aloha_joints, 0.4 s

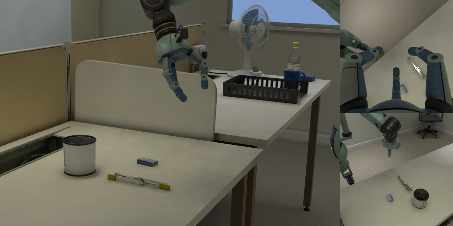R joints -31 43 72 26 80 4, 389 384 257, -50 26 -82, 84 38 -39, 63, tips 0 -42 147, 33 19 147, -33 19 147. Torso joints 291. Camera -117 1604 511, 40 -89 -23, -91 -42 2
[-0.547, 0.746, 1.251, 0.453, 1.394, 0.067, 0.44, 0.000, -0.042, 0.147, 0.033, 0.019, 0.147, -0.033, 0.019, 0.147, 0.291]

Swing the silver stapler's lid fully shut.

[-0.632, 0.865, 1.094, 0.192, 1.241, 0.310, 0.20, 0.000, -0.023, 0.142, 0.012, 0.007, 0.140, -0.013, 0.008, 0.140, 0.291]
